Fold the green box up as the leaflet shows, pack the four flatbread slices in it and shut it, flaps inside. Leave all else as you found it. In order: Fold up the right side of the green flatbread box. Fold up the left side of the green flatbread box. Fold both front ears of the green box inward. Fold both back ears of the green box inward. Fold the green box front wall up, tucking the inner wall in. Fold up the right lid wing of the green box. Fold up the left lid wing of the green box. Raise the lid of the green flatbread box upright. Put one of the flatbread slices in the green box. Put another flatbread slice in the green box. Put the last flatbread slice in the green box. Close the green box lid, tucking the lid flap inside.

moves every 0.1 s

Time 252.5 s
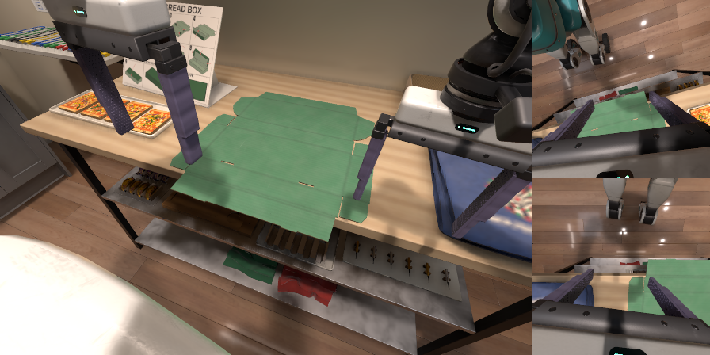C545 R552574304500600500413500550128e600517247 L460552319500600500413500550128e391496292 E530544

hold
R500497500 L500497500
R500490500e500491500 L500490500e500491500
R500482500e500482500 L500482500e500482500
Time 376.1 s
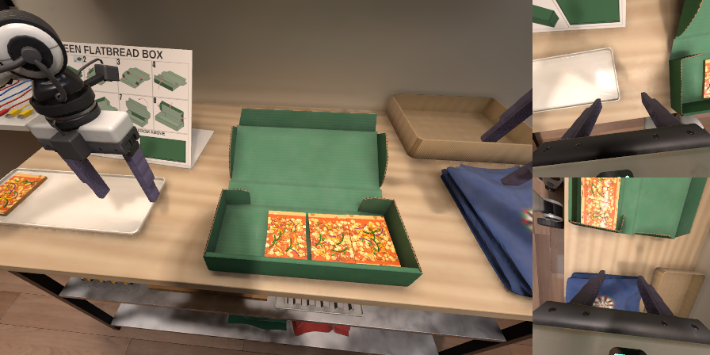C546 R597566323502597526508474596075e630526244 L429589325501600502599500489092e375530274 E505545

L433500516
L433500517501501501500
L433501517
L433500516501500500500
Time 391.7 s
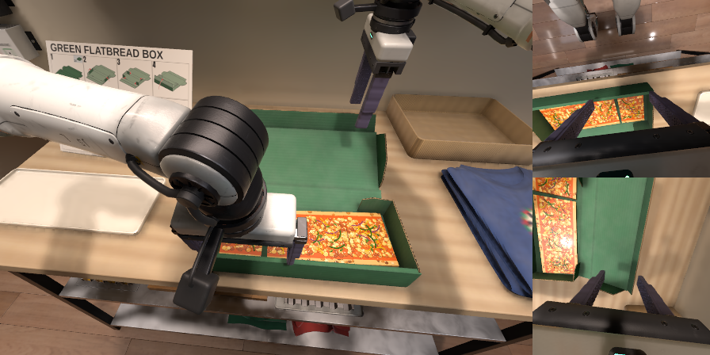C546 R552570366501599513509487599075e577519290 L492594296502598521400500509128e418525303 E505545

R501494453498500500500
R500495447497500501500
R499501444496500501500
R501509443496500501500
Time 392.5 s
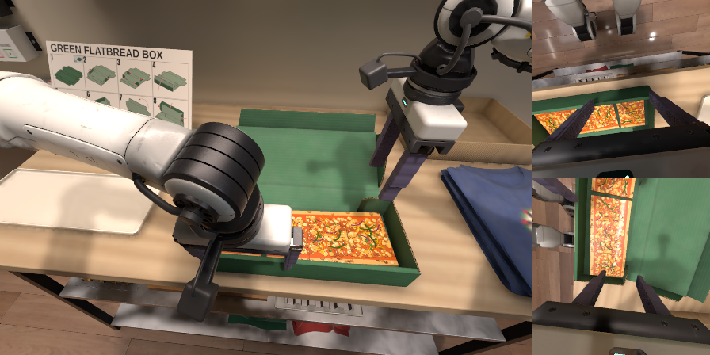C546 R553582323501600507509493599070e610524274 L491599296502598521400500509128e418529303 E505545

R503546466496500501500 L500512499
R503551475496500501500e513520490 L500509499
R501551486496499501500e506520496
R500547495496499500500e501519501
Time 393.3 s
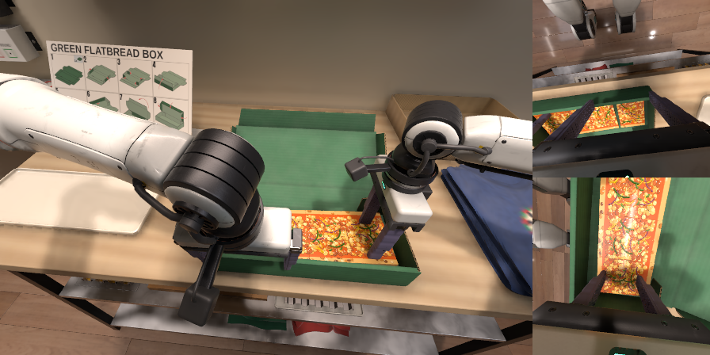C545 R553612314500600500509500600070e615537271 L491599296502597523400500508128e418529304 E505545

R495502501
R494501501
R496497501
R498490501500500501505
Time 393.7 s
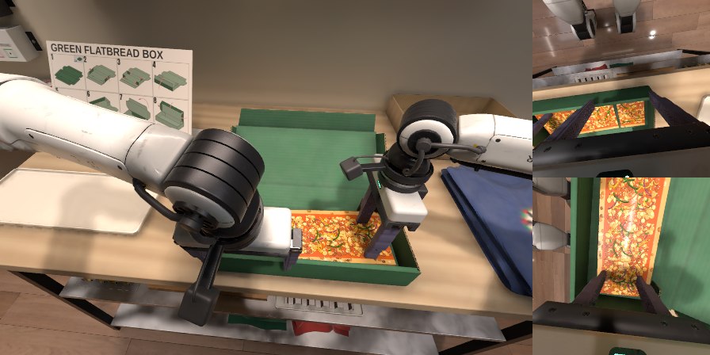C545 R551611314500600500509500600070e614537272 L491599296502597523400500508128e418529304 E505545

R500476501
R501461501502500500500
R499452506
R498450513502500500500
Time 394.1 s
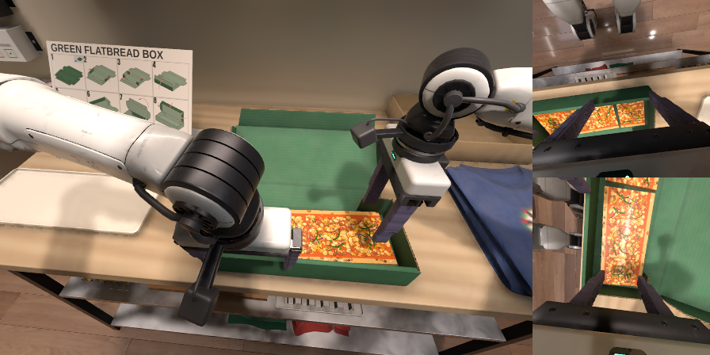C545 R551593315500600503509497600075e614531271 L491599296502597523400500508128e418529304 E505545

R496451523502500500500e488476508
R494455531502500499500e481476513
R493459537502500499500
R494463542503500499500
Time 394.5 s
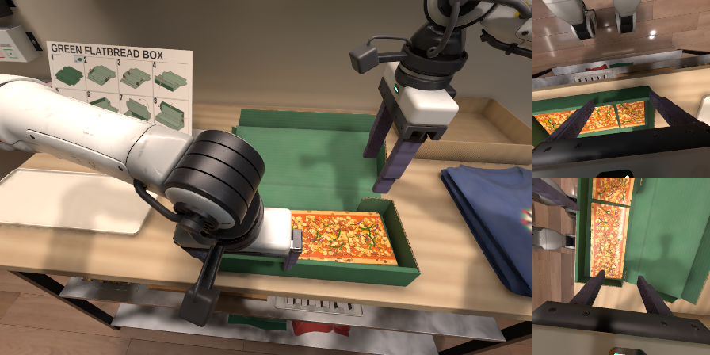C545 R549574329500600506509494599075e607522277 L491600296502597523400500508128e418529304 E505545

R496471547503500500500
R498481552503500500500
R501492555503500500500
R503502557504500499500
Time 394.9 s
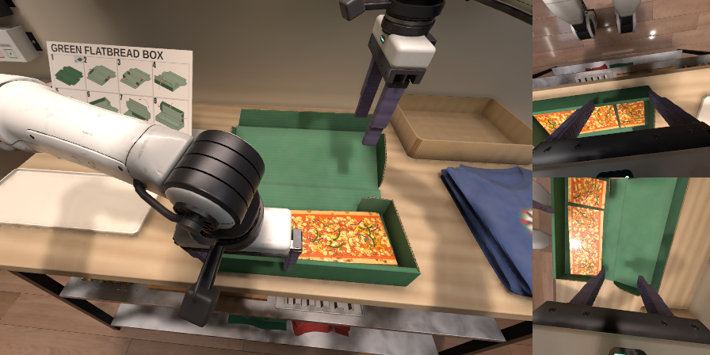C545 R548567351500600509509491599075e593518285 L491600296502597523400500508128e418529304 E505545

R504508554504500499500
R504509548504500499500
R504509543
R504506528503500499500
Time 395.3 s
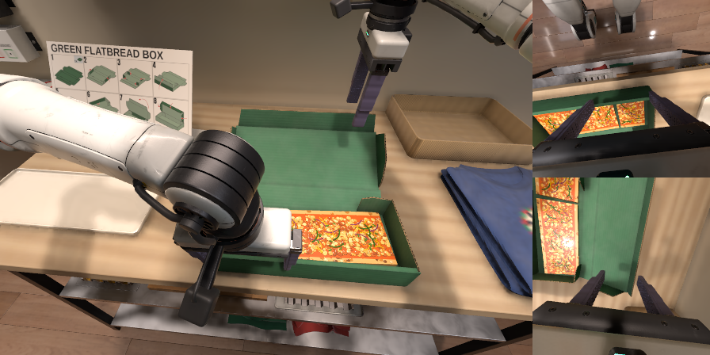C546 R550570370500599512509488599075e574519291 L491600296502597523400500508128e418529304 E505545

R502503512
R502502504
hold
hold
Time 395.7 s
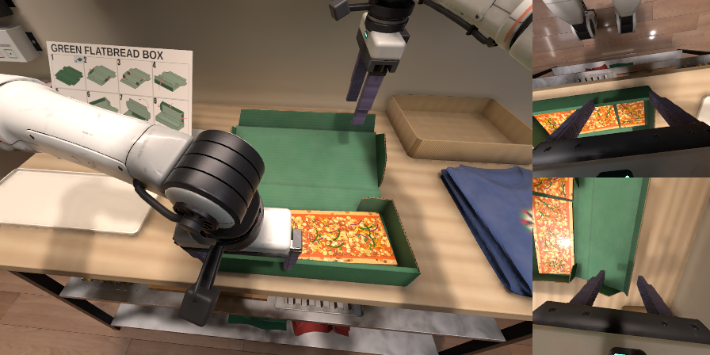C546 R550570371501599514508486599075e572520292 L491600296502597523400500508128e418529304 E505545

hold
hold
R501502502
hold
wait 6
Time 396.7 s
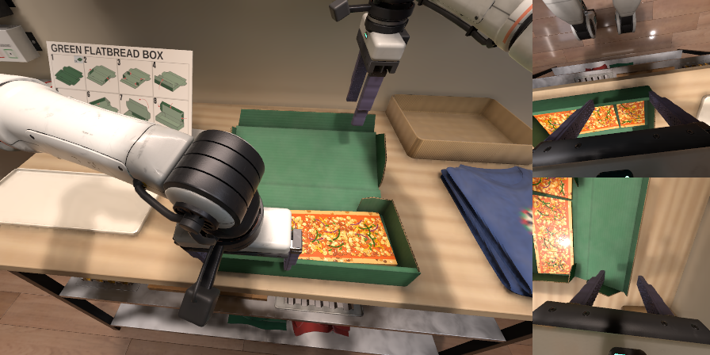C545 R550570371501599514508486599075e572520292 L491600296502597523400500508128e418529304 E505545

R500512503
R500524505
R501533506
R502535506500501500500
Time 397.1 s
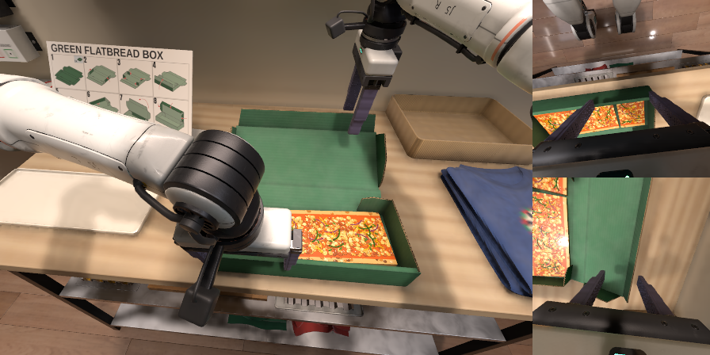C546 R550579373501599514508486599075e572524293 L491600296502597522400500508128e418529304 E505545

R502536506
R501534505
R500526500
R499513494
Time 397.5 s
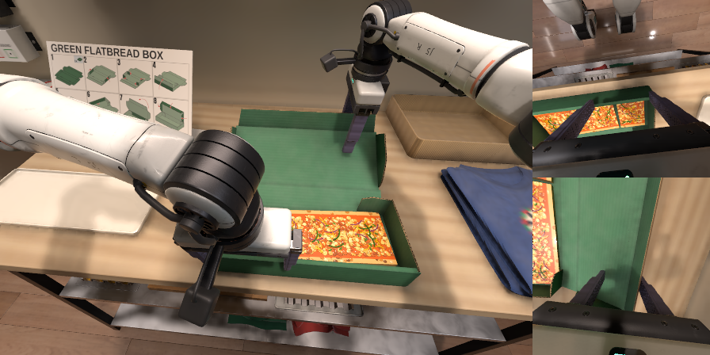C546 R551593374502599514509486599075e574531293 L491600296502597522400500508128e418529304 E505545

R498495484
R498479474
R498468466498500501500
R497463461496500501500
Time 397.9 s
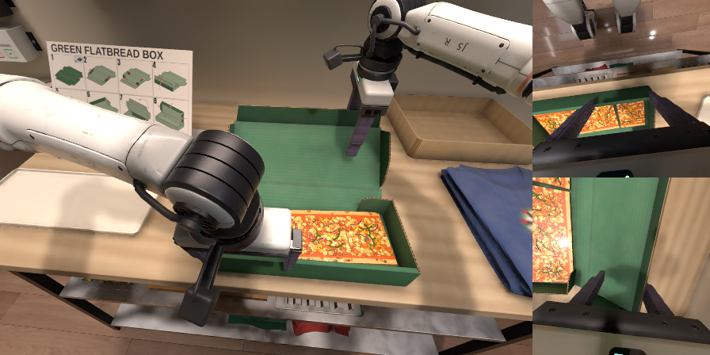C545 R550585364501599515509485598076e586527289 L491600296502597522400500508128e418529304 E505545

R496464452494500501500
R495467444493500501500
R495474439493500500500e526483481
R495482438493500500500
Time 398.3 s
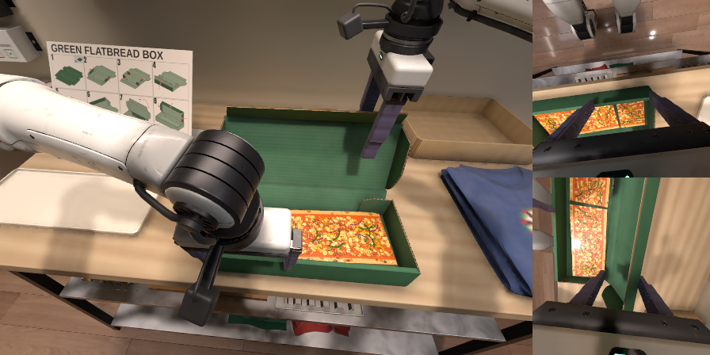C545 R548570341501600508510492599076e597519282 L491600296502597522400500508128e418529304 E505545

R495489440491500501500
R495496445489500501500
R496502453487500501500e508494492
R496505461485500502500e503495496
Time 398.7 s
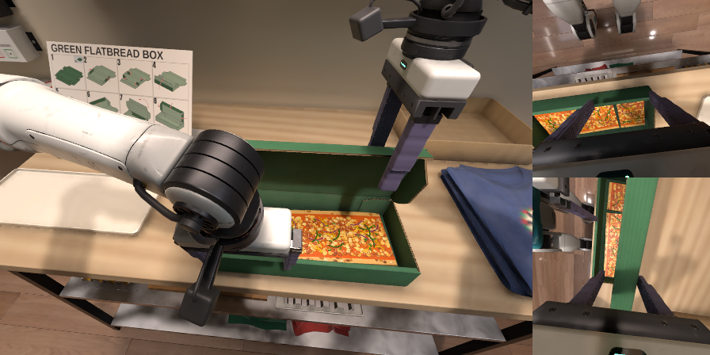C545 R546567317500600495510505599076e604516276 L491600296502597522400500508128e418529304 E505545

R497508469483500502500e499501501
R497511475482499502500e496502504
R498513480484499502500e495500504
R498514485488500501500
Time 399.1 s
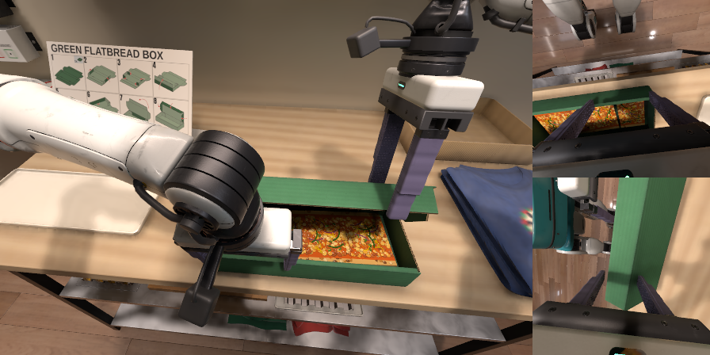C546 R544571305497596472509528596075e604516277 L491600296502597523400500508128e418529304 E505545

R499517493
R500520500499500500500
R501520503507500500500
R501518503513500499500
